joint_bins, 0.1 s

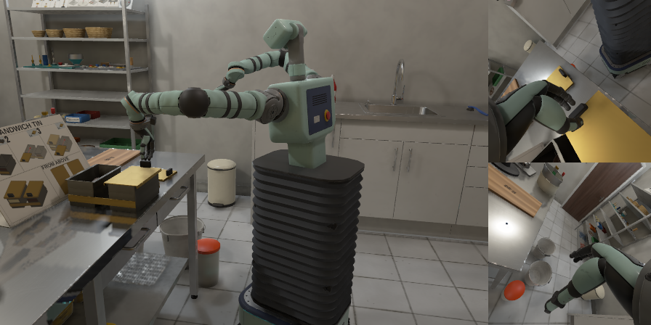R joints 117 59 -94 113 -130 81 -119, 520 -99 241, 0 0 -100, 100 0 0, 81, tips 13 -10 103, 18 89 104, 3 90 105. L joints 24 98 -22 95 139 -88 -37, 402 486 136, -12 32 -94, -34 88 34, 25, tips 13 -21 104, 18 -59 105, 4 -59 105. Torso joints 233. Base. Camera -652 1409 538, 53 -79 -29, -83 -56 2

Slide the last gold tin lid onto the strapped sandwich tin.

128 128 128 128 128 128 128 255 128 128 128 128 128 128 128 128 128 134 126 127 129 130 119 128 80 128 128 128 128 128 128 128 128 128 128 128 128 128
